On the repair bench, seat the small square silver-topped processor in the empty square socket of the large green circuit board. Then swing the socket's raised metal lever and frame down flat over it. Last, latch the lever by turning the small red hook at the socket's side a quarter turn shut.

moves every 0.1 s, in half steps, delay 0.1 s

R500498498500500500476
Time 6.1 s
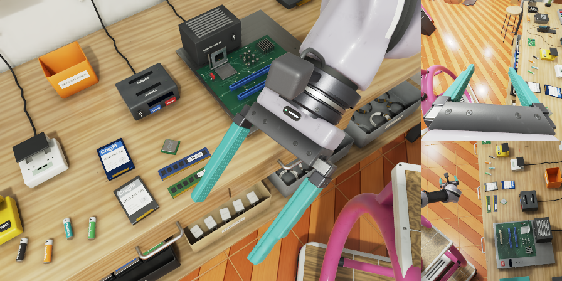C557 R495583282444560443434508574080e602482294

R492510508504508498500
R481530527512520495500
R474546541518528495500
R470550547520532493500
R468550553522532493500
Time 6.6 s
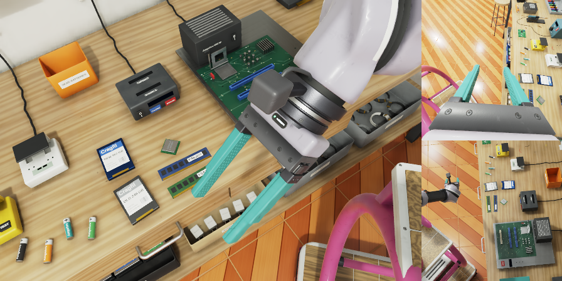C557 R491590288438566458446503584056e600483294

R468548557522534493500
R471550561520534491500
R471550565520534491500
R469552573518536491500
R467554577516536489500
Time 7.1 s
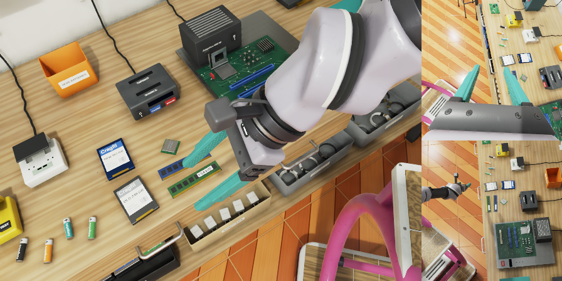C557 R483604305436576490474490596056e590486293

R468556585514534491500e434534497
R468556589510532494500e432540501
R470556591506530496500
R470554589502528498500
R470554587498524500500
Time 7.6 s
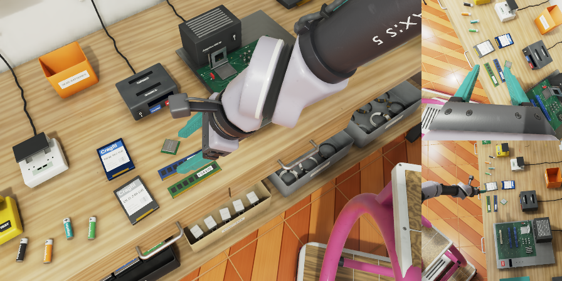C557 R474620329442580515502483599056e573496294

R470556585494520504500
R469562581490516508500
R467564575489514512500
R469570567489512516500
R468574553489510516500
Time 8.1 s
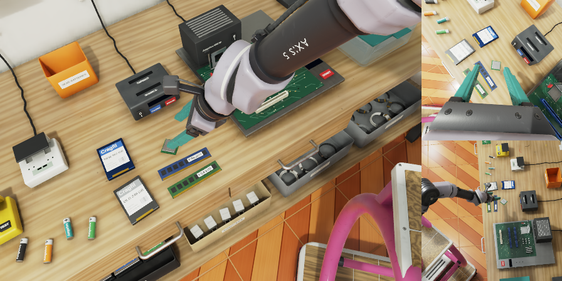C557 R466638352440578518520493598056e555513300

R472572539493506514500
R477564525496504510500
R482552511
R488538505
R494520502
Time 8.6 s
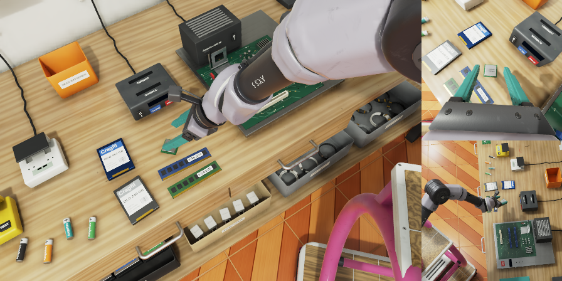C557 R459656360435574517524500597056e541532304

R500506498
hold
hold
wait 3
R502494498
hold
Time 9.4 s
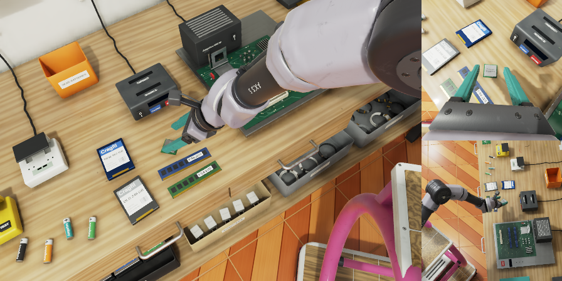C557 R458658360434574517524500597056e540535304

hold
hold
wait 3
R494510498
R488522501500498500488
R488526501
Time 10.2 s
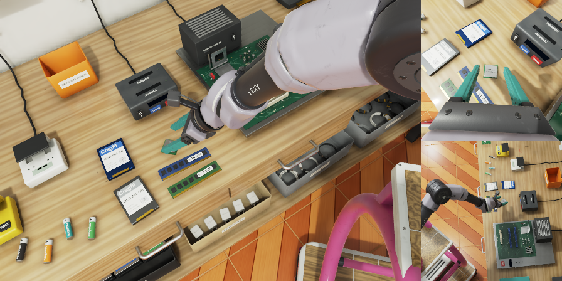C557 R457660360435574517524500597056e539536304

R492526500
R494520498
R498514498
R500506498
hold
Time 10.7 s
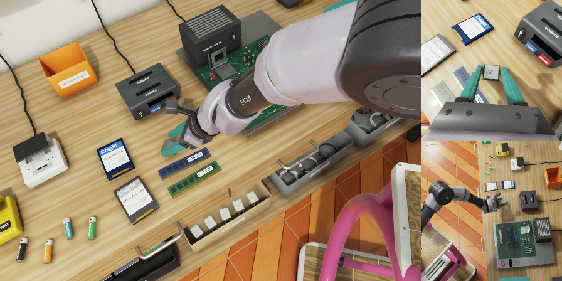C557 R455666360434574516523500597044e537542305

hold
R502498498500500500486
hold
hold
hold
R502480498500500500496
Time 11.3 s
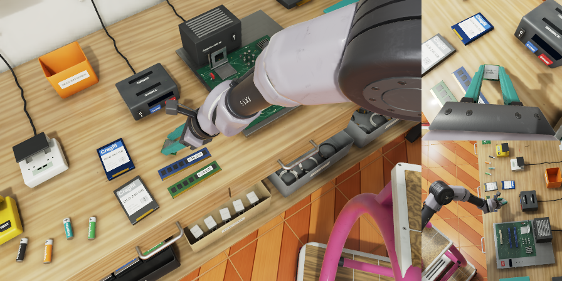C557 R455666360434574516523500597033e537542305

R502462500500502500500
R504446504498506500500
R510440512498514500500
R523436529498522500500
R538442546496528498500
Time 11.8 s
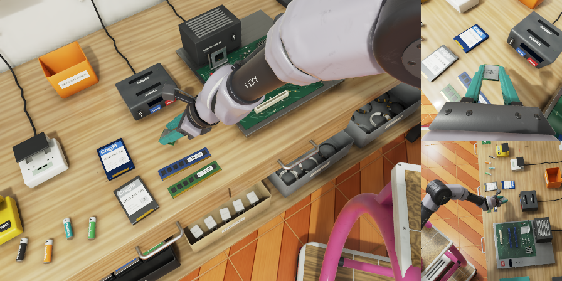C557 R457654362436574520531501595033e541534305

R555460568496534498500
R563482579496536500500
R568496587496538500500
R568498587496538498500
R570500585496538498500
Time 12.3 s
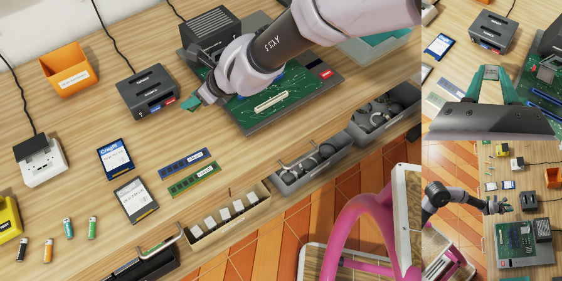C557 R473648383446576536560505580033e546526308

R570500585496536498500
R568502583496536498500
R561502577496534500500
R549508570498524500500
R535516563500514498500
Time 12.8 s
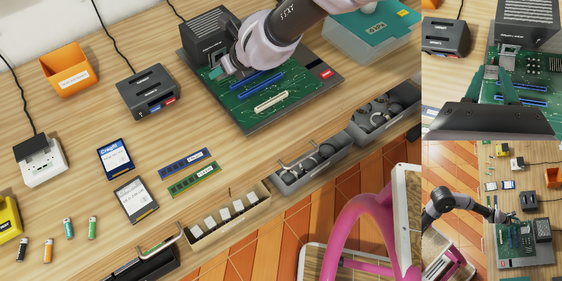C557 R490649405460578548582507556033e550526319

R518524549
R504526536500502500500
R497520524
R497514514
R496504504
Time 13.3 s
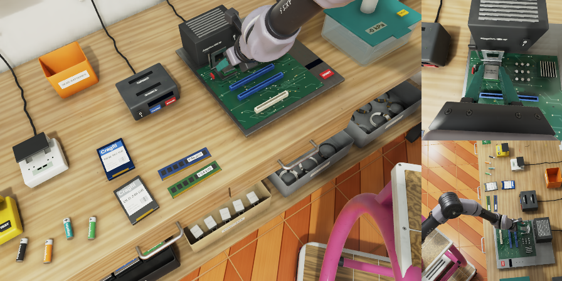C557 R493656417463578550585506552033e550533329

hold
R502498498
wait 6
R498502500
R496506502
R498508502
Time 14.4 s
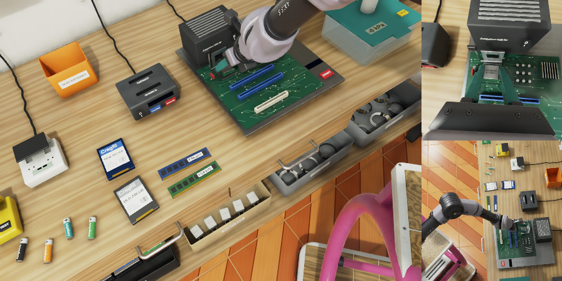C557 R492657417463578550585507553033e550534330

R500504502
R502500504
R502500506502500500500
R502502504508500500500
R502502498514500497500
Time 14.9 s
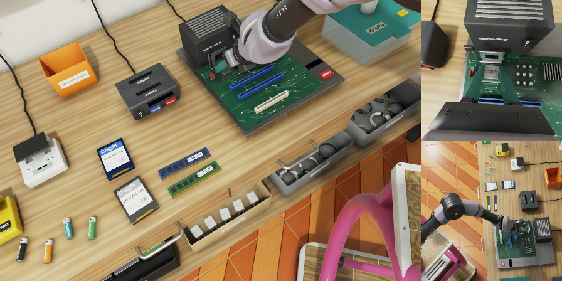C557 R492659419463578550585506553033e549536331

R500500498514500495500
R500500496510500498500
hold
R502498498
hold
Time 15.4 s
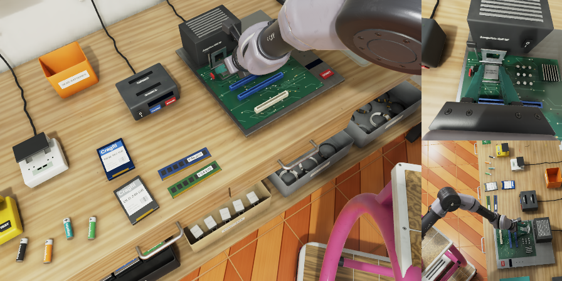C557 R492659418464574557585500553033e540543318

hold
R500498498500500500510
R500498498500500500509
hold
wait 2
R502498498
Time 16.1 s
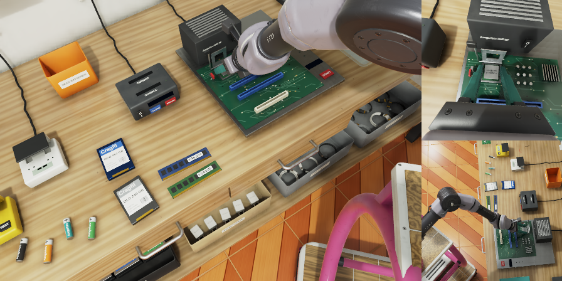C557 R492659418464574557585500553043e540543318

R502490498
R502476498
R500460496498500498500
R496448494
R486444491498500498488
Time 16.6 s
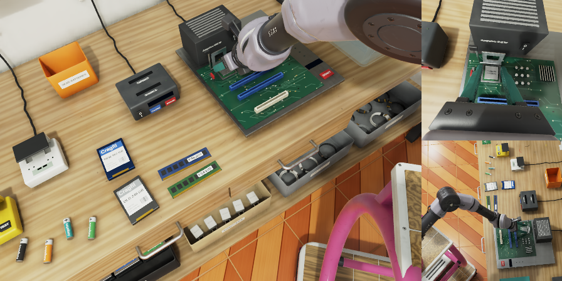C557 R492655418465574557585500553042e543539319

R469450479
R463460486498500498500
R460476498496500498500
R469488513
R479494517
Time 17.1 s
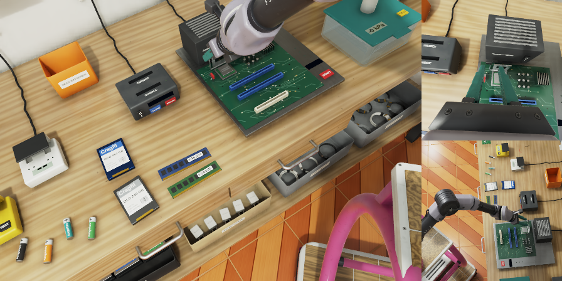C557 R484644416466576555585499553030e551529326

R488498510
hold
hold
hold
R502498500500500500484
hold
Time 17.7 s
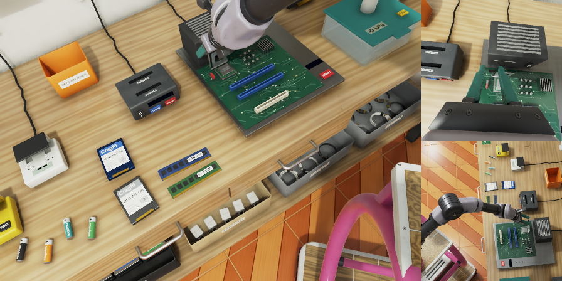C557 R481644419466576555585500553030e553531331

hold
hold
hold
hold
R504498492
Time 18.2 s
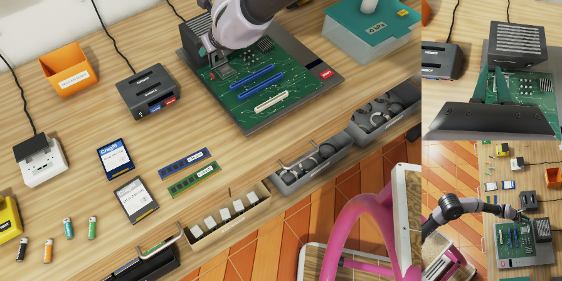C557 R481644419466577555585500553016e553531331

R511498484
R517502473
R523508467
R524516463
R524524463
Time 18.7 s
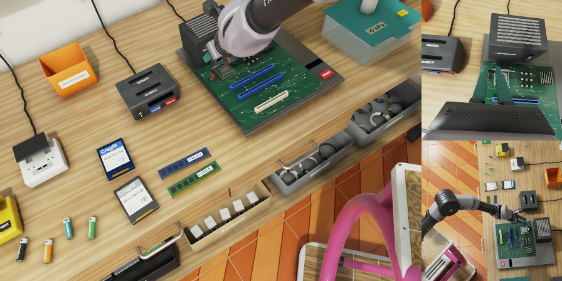C557 R484645413466576555585500553016e550529324

R523530467
R519534473
R515536479
R511534486
R508532490
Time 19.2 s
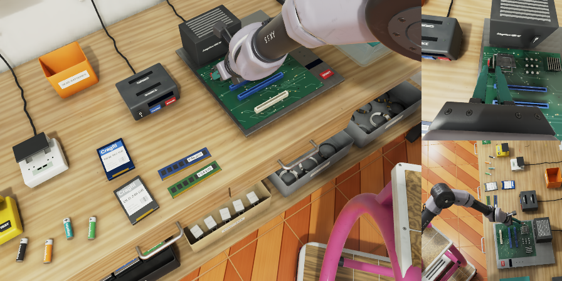C557 R489654406466576555585500553016e542534312

R506526494
R504518498
R502512498
R502506500
hold
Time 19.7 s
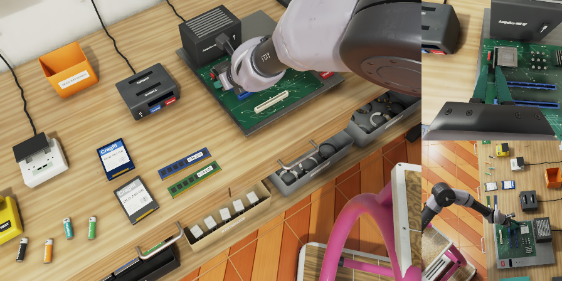C557 R489660405466576555585500553016e538541309

hold
R502498498
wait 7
R502498498500500500508
hold
hold
hold
R502498498498500498500
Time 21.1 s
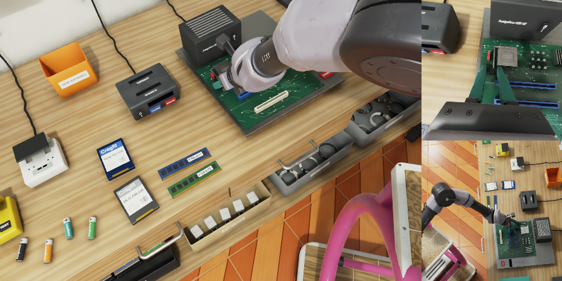C557 R490660405466577555585500553024e538541309

R502492498490500494500
R504488498484502491500
R502480500482500489500e600444644
R496472500479500487500
R496466508479500487500
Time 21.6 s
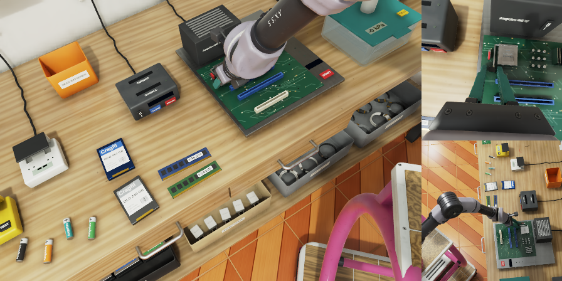C557 R490658405473585545585499553024e551531329

R494470506475500487500
R490474506471500485500
R486480509469500481500
R482492511469498481500e517582567
R482504511467498481500e500602558
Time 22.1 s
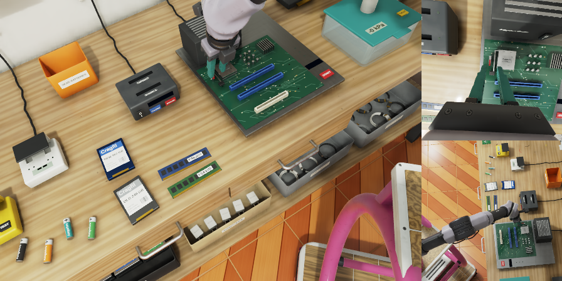C557 R486652407487596523585499553024e570537357

R488514510467500481500e484614539
R494522502473500483500e475604521
R500526500486500489500e482576511
R502520498494500494500
hold
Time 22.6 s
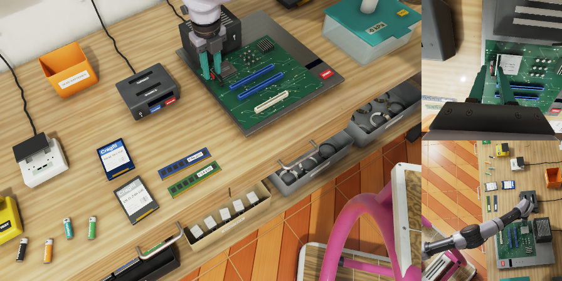C557 R484657409500600500585500553024e567563367

hold
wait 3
R502498498500500500476
hold
hold
R500496498
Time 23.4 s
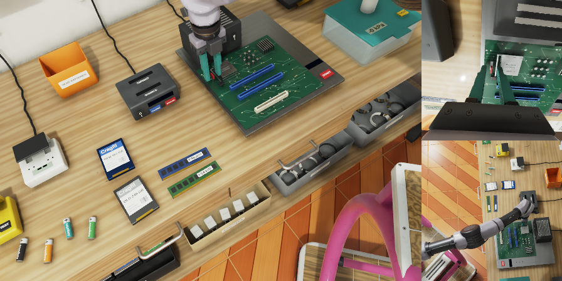C557 R484658409500600500585500553024e567565367

hold
hold
R502496500500502500500
R502496500500524500500e506504506
R502496500502552500500e512512511
R502496500502578500500e515518515
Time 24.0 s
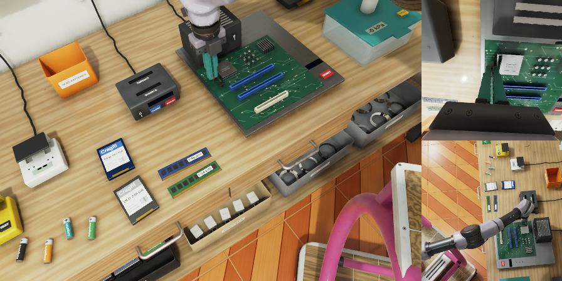C557 R484658409500600500589500547004e567566367

R502496500500596500500e517522517
R502496500500604500500e517526517
R500496500500606500500e510520512
R500496500500602500500e506512506
R500496500500594500500
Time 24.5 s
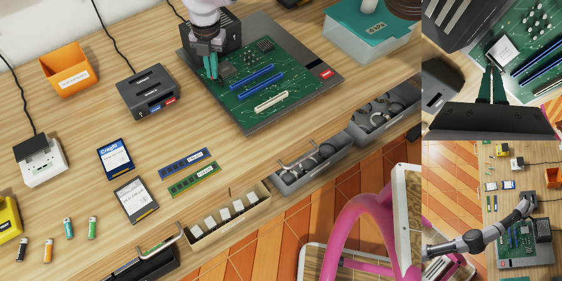C557 R484658409500600500592500462004e571571371

R500496500500576500500
R500496500500556500500
R500496500502532500500
hold
hold
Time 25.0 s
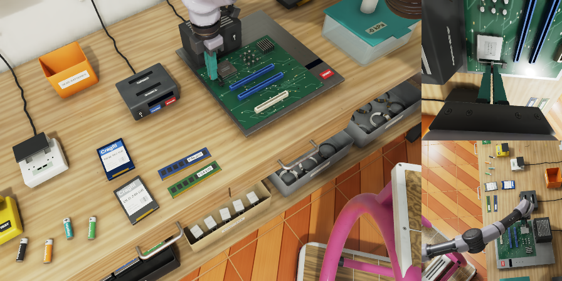C557 R484658409500600500553500415004e570570370

R502498498500500500500
hold
hold
hold
R500498498500500500516
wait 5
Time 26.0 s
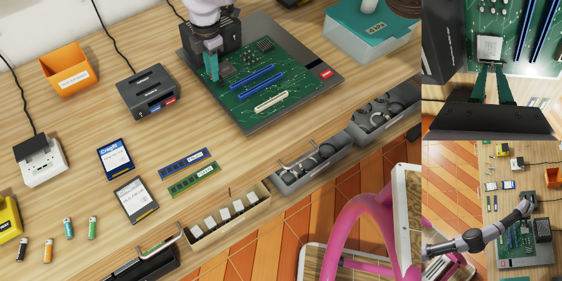C557 R484658409500600500553500415020e570570370

R502496498
R502480498502500502500
R502456498506502506540
R506436496513502515540
R512428492519500523540
R521426485523500527540
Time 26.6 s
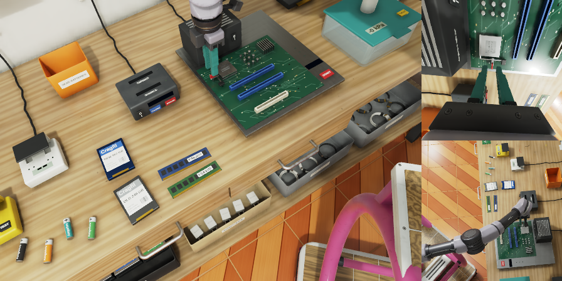C557 R484650409495600505552507415020e575560372

R527430475523500529540e586388500
R533436469521500527521e573384479
R537442466521498527500e550376450
R533450469519498523500e527386433
R527462475513500517500e509410432
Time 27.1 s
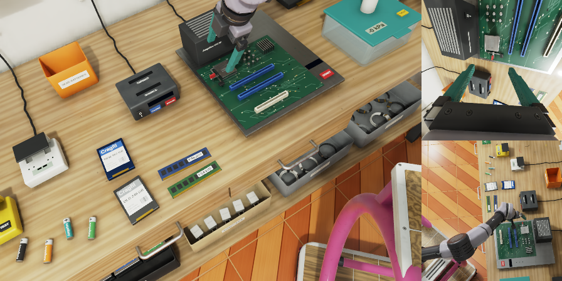C557 R492633403470592526546538420079e594528367

R515476483506500512500e500446452
R508490492e499480482
Re500498498
hold
hold
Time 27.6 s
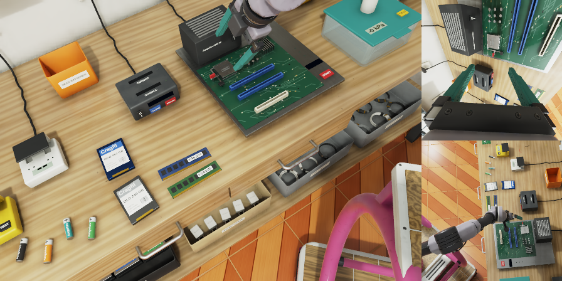C557 R496628400461587532542547423079e595515357

hold
hold
R500498498502500500500
hold
hold
R500496498
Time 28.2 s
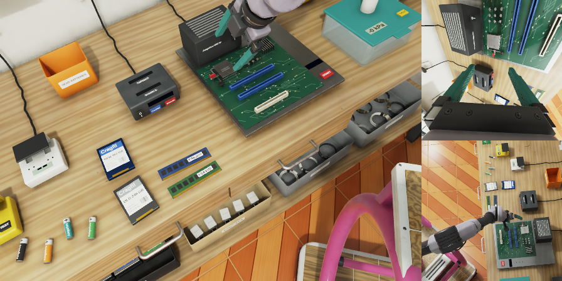C557 R496628400461587532542548423079e595514356

hold
R500498498
hold
hold
hold
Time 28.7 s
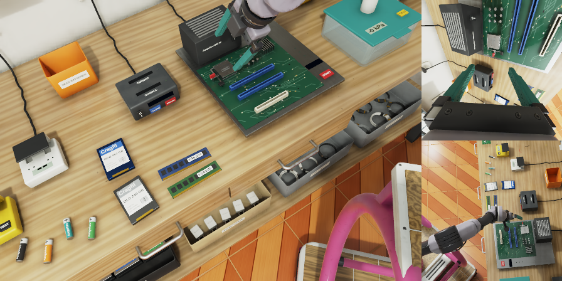C557 R496628400462587532543548423079e595515356

hold
hold
hold
hold
hold
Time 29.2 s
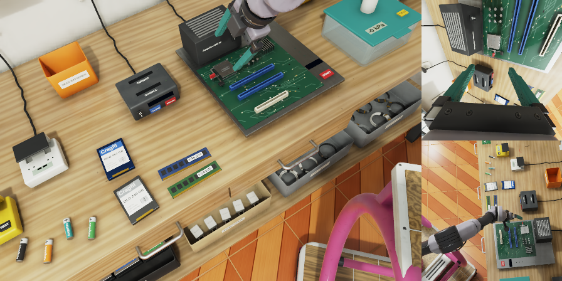C557 R496628400462587532543548423079e595515356

done
